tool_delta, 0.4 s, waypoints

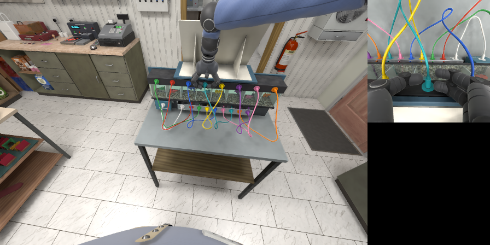R 122 453 707, 3 98 19, -98 -1 18, 23, tips 0 -23 159, 15 22 160, -15 21 159. Base. Camera 706, 0 73 68, 100 0 0

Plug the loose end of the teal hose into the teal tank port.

R529498436500502499499t500501500i500499500m500500500 B500500500
